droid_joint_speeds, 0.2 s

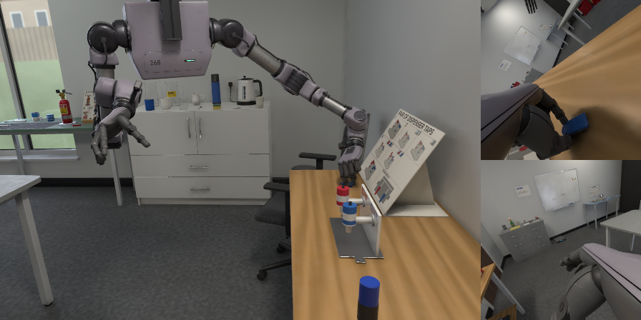R joints -8 5 143 163 82 -97, 455 -211 290, 68 29 -67, 38 -93 -2, 96, tips 15 -12 123, 26 105 124, 5 106 125, -16 106 122, -40 102 103. L joints -8 55 59 118 -60 -126, 341 580 18, 38 3 -93, -40 91 -14, 6, tips 15 -31 124, 22 -61 126, 5 -43 74, -11 -40 66, -27 -38 60. Torso joints 557. Base. Camera 1399 -222 525, -90 31 -30, 34 94 -5

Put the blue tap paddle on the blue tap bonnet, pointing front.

[0.00, 0.00, 0.00, 0.00, 0.00, 0.00, 0.00, 0.000, 0.000, 0.000, 0.000, 0.000, 0.000, 0.000, 0.000, 0.000, 0.000, 0.000, 0.000, 0.000, 0.000, 0.000, 0.00, 0.00, 0.01, 0.00, 0.00, 0.01, 1.00, 0.002, -0.015, -0.004, -0.001, 0.012, -0.008, 0.000, 0.004, -0.008, 0.000, 0.004, -0.009, 0.000, 0.000, -0.008, 0.000, 0.000, 0.000, 0.00]
